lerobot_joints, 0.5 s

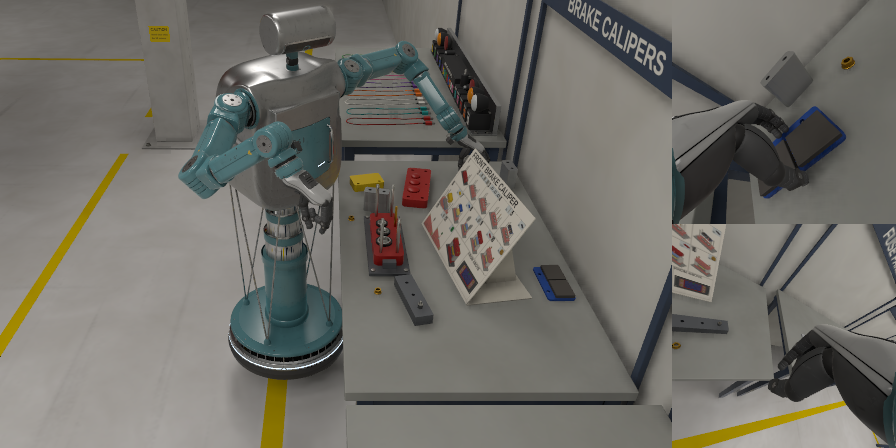R joints 78 53 -35 84 66 -90 6, 584 -393 317, 0 0 -100, 98 18 0, 9, tips 15 30 124, 15 64 126, 6 43 74. L joints 65 96 -98 96 35 -31 86, 360 634 22, 1 1 -100, -73 -68 -1, 67, tips 15 -6 125, 24 -88 125, 6 -88 125. Torso joints 300. Base. Camera 1457 -1223 1074, -59 61 -53, 71 70 1
{"right_j1.pos": 77.7, "right_j2.pos": 53.3, "right_j3.pos": -34.7, "right_j4.pos": 83.6, "right_j5.pos": 65.9, "right_j6.pos": -89.6, "right_j7.pos": 6.3, "right_grip.pos": 9, "right_thumb_x.pos": 15.1, "right_thumb_y.pos": 29.6, "right_thumb_z.pos": 124.0, "right_index_x.pos": 15.0, "right_index_y.pos": 64.2, "right_index_z.pos": 125.6, "right_middle_x.pos": 6.3, "right_middle_y.pos": 43.2, "right_middle_z.pos": 74.3, "left_j1.pos": 64.8, "left_j2.pos": 96.3, "left_j3.pos": -98.1, "left_j4.pos": 96.2, "left_j5.pos": 35.3, "left_j6.pos": -31.0, "left_j7.pos": 85.8, "left_grip.pos": 70, "left_thumb_x.pos": 15.4, "left_thumb_y.pos": -5.8, "left_thumb_z.pos": 124.5, "left_index_x.pos": 23.8, "left_index_y.pos": -87.7, "left_index_z.pos": 125.0, "left_middle_x.pos": 6.5, "left_middle_y.pos": -88.3, "left_middle_z.pos": 125.3, "t1.pos": 299.6, "forward.pos": 0.0, "left.pos": 0.0, "turn_left.pos": 0.0}

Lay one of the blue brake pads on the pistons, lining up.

{"right_j1.pos": 77.7, "right_j2.pos": 53.3, "right_j3.pos": -34.7, "right_j4.pos": 83.6, "right_j5.pos": 65.9, "right_j6.pos": -89.6, "right_j7.pos": 6.3, "right_grip.pos": 9, "right_thumb_x.pos": 15.1, "right_thumb_y.pos": 29.2, "right_thumb_z.pos": 124.0, "right_index_x.pos": 15.3, "right_index_y.pos": 63.7, "right_index_z.pos": 124.8, "right_middle_x.pos": 6.4, "right_middle_y.pos": 43.3, "right_middle_z.pos": 74.2, "left_j1.pos": 64.8, "left_j2.pos": 96.1, "left_j3.pos": -98.3, "left_j4.pos": 96.0, "left_j5.pos": 34.9, "left_j6.pos": -30.8, "left_j7.pos": 86.3, "left_grip.pos": 59, "left_thumb_x.pos": 15.4, "left_thumb_y.pos": -10.8, "left_thumb_z.pos": 124.5, "left_index_x.pos": 23.8, "left_index_y.pos": -80.7, "left_index_z.pos": 125.0, "left_middle_x.pos": 6.5, "left_middle_y.pos": -82.0, "left_middle_z.pos": 125.3, "t1.pos": 299.6, "forward.pos": 0.0, "left.pos": 0.0, "turn_left.pos": 0.0}
